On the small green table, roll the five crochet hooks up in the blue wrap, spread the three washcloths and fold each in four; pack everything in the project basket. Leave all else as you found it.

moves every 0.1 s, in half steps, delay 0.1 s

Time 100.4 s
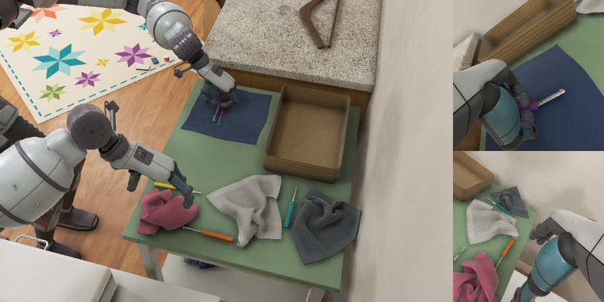C550 R459719401500600499597500477119t521486652i530630654m506630655e344701345 L495767527500600500402500521001t524459633i527430635m509445581e414726634

L500506500
L500506500
hold
L500502500
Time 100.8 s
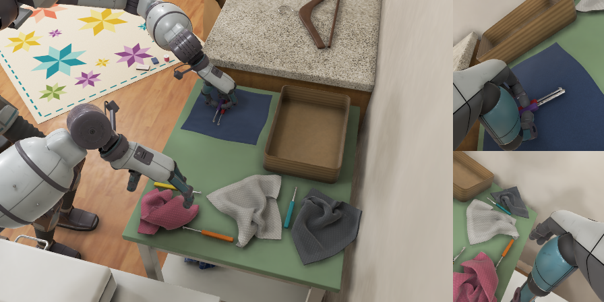C550 R459719401500600499597500477119t521486652i530630654m506630655e344701345 L495768527500600500402500521001t524459633i527430635m509445581e414727634

L500500500
hold
hold
hold
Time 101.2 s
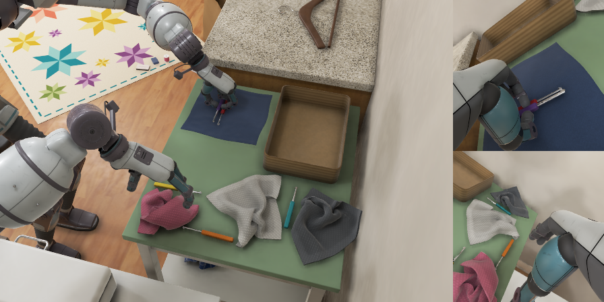C550 R459719401500600499597500477119t521486652i530630654m506630655e344701345 L495768527500600500402500521001t524459633i527430635m509445581e414727634

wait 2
Lt500498499i500502499
Lt500501500i500501500
Li500499500
Lt500501500
